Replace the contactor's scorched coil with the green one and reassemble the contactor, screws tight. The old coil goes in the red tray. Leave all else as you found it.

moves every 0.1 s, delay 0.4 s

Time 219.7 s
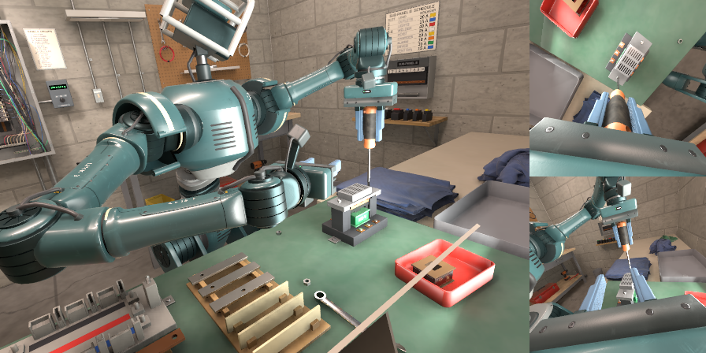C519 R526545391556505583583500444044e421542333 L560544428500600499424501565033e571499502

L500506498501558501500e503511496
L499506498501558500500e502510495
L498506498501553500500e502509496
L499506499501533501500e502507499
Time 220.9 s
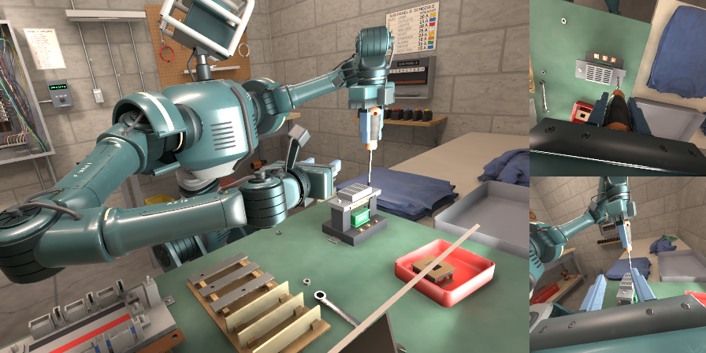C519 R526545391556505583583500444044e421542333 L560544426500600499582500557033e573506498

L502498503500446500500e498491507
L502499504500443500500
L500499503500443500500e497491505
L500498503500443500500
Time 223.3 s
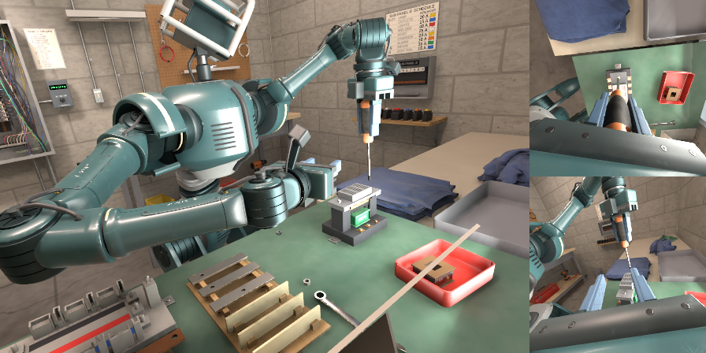C519 R526545391556505583583500444044e421542333 L558540427500600500548501412033e561480501

L499508498
L497515497499501499500
L498514498
L499508500500504500500
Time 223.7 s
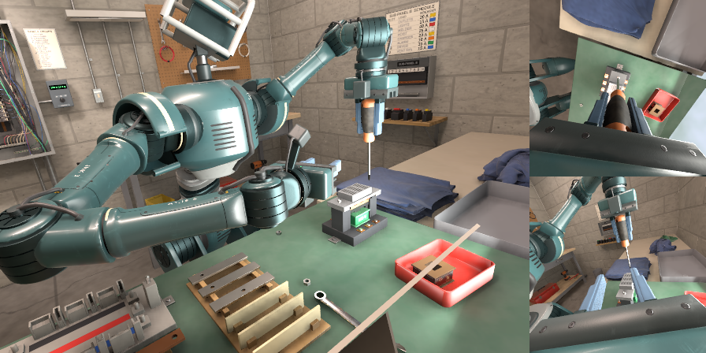C519 R526545391556505583583500444044e421542333 L558539427500600500564501423033e561480501

L499505501500524500500e504505501
L499505502500546500500e507510503
L500505503500556501500e509514504
L501505503500557501500e509516504
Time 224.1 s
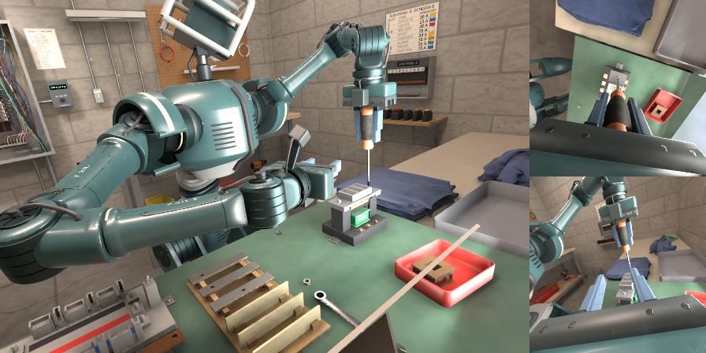C519 R526545391556505583583500444044e421542333 L558544426500600500563500423033e562481501

L502505502500557501500e509516503
L503505501500558500500e508515502
L503505500500558500500e507514501
L503505499499557500500e507514500
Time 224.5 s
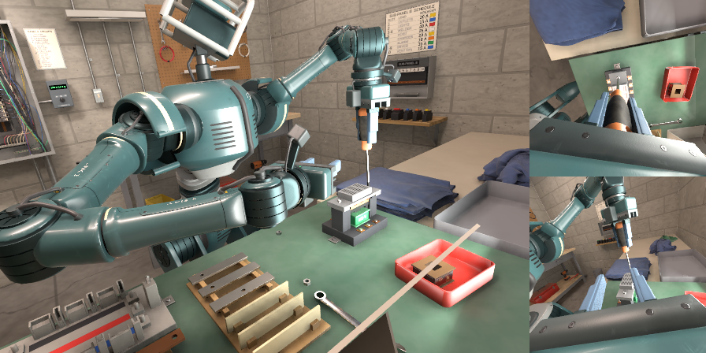C519 R526545391556505583583500444044e421542333 L557544427500600500500500400033e565486502

L503505498499557501500e507514501
L502505497498558501500e506513499
L501505496498558501500e505512499
L499505496498558501500e505512498
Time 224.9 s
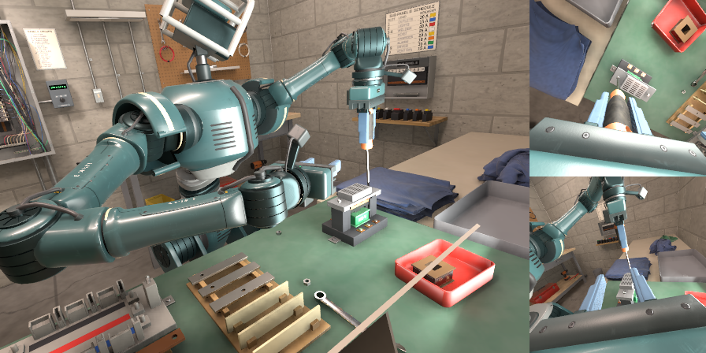C519 R526545391556505583583500444044e421542333 L558544428500600501424501436033e568491502

L498506498499558501500e505513499
L498506499499558501500e505513500
L499506500499558502500e505513501
L499506501499558502500e504512501
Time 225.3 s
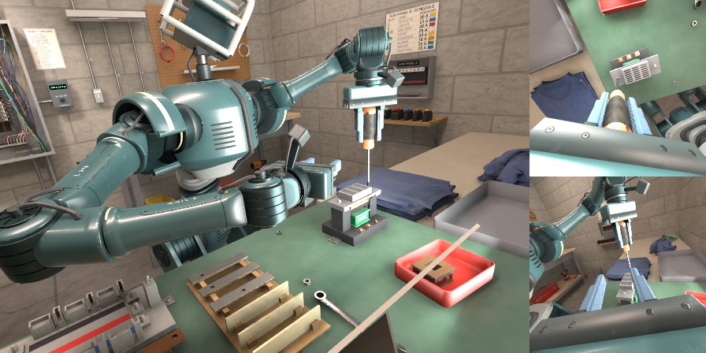C519 R526545391556505583583500444044e421542333 L559544427500600501401500517033e570495500

L500506501500558502500e504513501
L501506500500558502500e504513500
L502506500501558502500e504512499
L502506500501558502500e503510498
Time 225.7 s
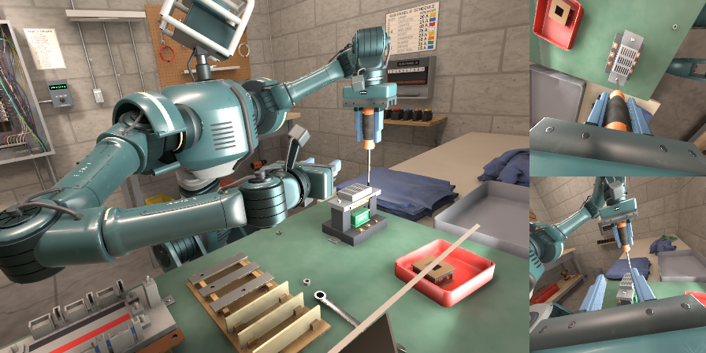C519 R526545391556505583583500444044e421542333 L558544427501600501449500586033e571499500

L501506499501557501500
L501506499500553501500
L501506500500534501500
hold
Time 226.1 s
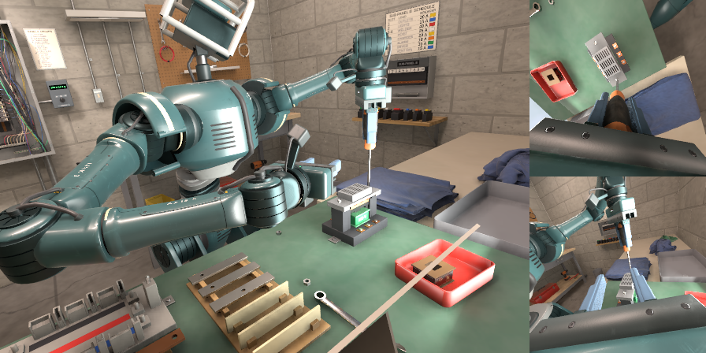C519 R526545391556505583583500444044e421542333 L559544427501600500534500594033e572503500

L500506500500502500500
hold
L501505500
L501500500
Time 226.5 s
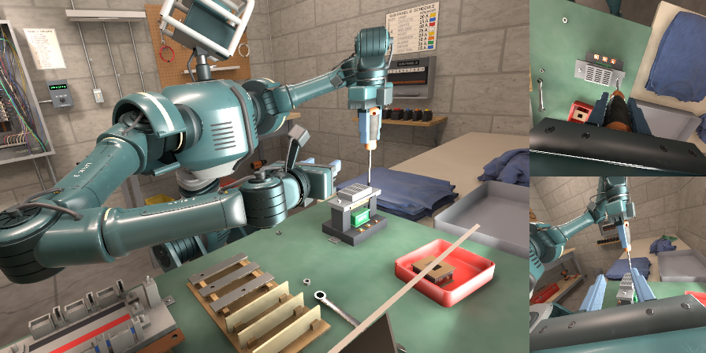C519 R526545391556505583583500444044e421542333 L559544427500600500582500557033e573506499

L501494500500497500500
L501493501500476500500e498492501
L500495501500454500500e497489503
L500498501500445500500e497490503
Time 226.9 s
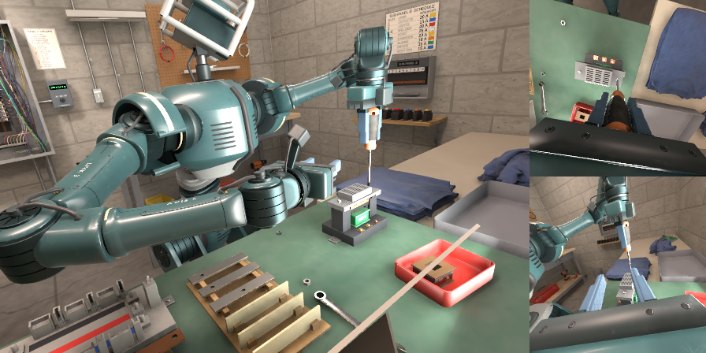C519 R526545391556505583583500444044e421542333 L559544427500600500582500557033e573506499

L501499502501444500500
L501499502501444500500e497490502
L500498501500443500500
L499498501500443500500
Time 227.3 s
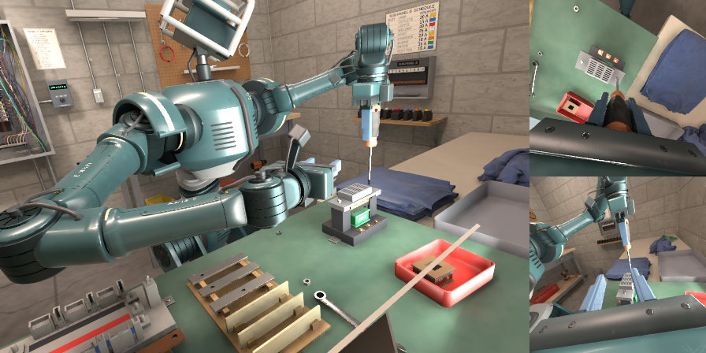C519 R526545391556505583583500444044e421542333 L559542427500600500557500582033e572503499

L499499502500443500500e496489504
L499499501500443500500
L499498500500443500500
L499499500500443500500e496490501
